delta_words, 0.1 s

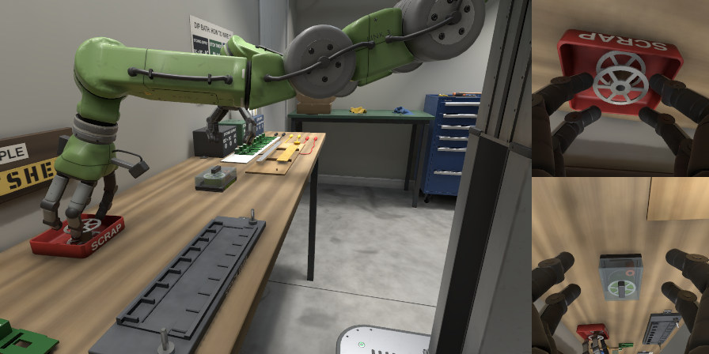R -104 164 872, -8 94 -32, 96 0 -26, 86, tips 18 -51 146, 18 51 147, -18 51 147, -18 -51 147. L -321 223 472, -35 94 1, -3 0 -100, 51, tips 19 34 146, 18 -33 146, -18 -27 146, -18 28 146. Base. Camera 267, 0 31 95, 100 1 0

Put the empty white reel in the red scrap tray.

R right 0 open 1t500500500i500500500m500501500r500500500 L right 17 up 43 near 1 close 1t500499500i500500500m500495501r500505501 B500500500
